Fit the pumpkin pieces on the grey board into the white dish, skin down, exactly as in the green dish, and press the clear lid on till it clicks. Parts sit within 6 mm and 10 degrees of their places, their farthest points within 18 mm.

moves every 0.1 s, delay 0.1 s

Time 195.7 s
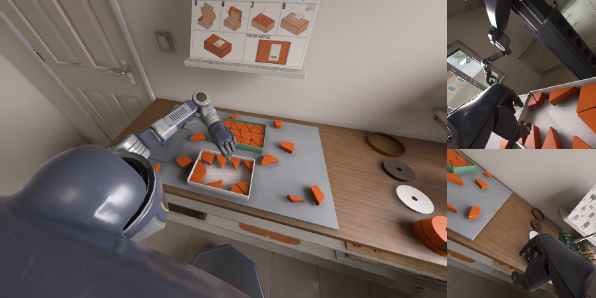C551 R629603248500600500539500592021t515521624i515572626m506544574r490540566l478539559e601572151 L507618335535590475461539583021t515478624i515428625m506457574r490460566l479461559e427594321 E532550

L498495519502483503500e490495496
L498494519502483503500e492496496
L498494519502482504500e492495496
L498495518501482504500e492495496
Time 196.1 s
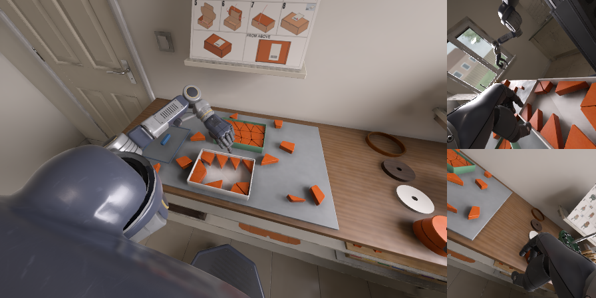C551 R629603248500600500539500592021t515521624i515572626m506544574r490540566l478539559e601572151 L506616345535593488436533569021t515478624i515428625m506457574r490460566l479461559e422591319 E532550

L497495517501483504500
L495494514501483504500
L493494511501483504500
L491494509501483504500
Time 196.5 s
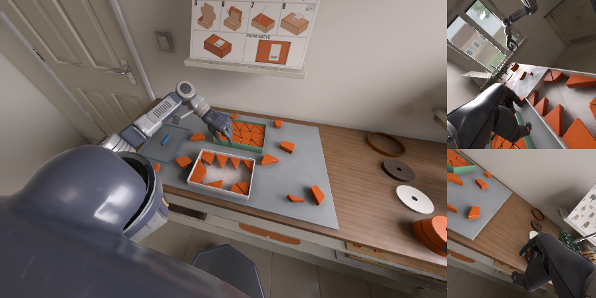C551 R629603248500600500539500592021t515521624i515572626m506544574r490540566l478539559e601572151 L505614353530595498418527550021t515478624i515428625m506457574r490460566l479461559e417589316 E532550

L490494507500482503500e486494489
L491494507500482503500
L491495507500483504500
L490495506499483504500
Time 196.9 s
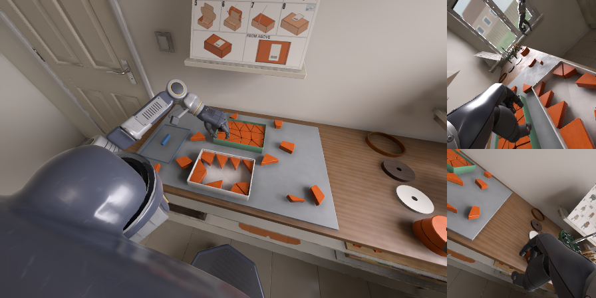C551 R629603249500600500539500592021t515521624i515572626m506544574r490540566l478539559e601572151 L501611357524597506406522526021t515478624i515428625m506457574r490460566l479461559e412587312 E532550

L489495505498482504500
L487494502498482504500e487489489
L485494499498483504500e486489487
L484494498498483503500e486490485
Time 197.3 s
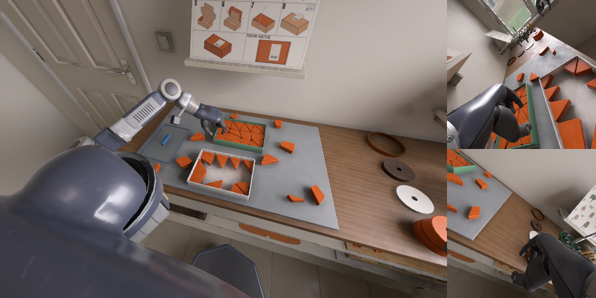C551 R629603249500600500539500592021t515521624i515572626m506544574r490540566l478539559e601572151 L495609359516598509401516500021t515478624i515428625m506457574r490460566l479461559e406583307 E532550

L484495498498482503500e487490485
L484495497498482503500e488488486
L484494497497482503500
L483494496497482503500
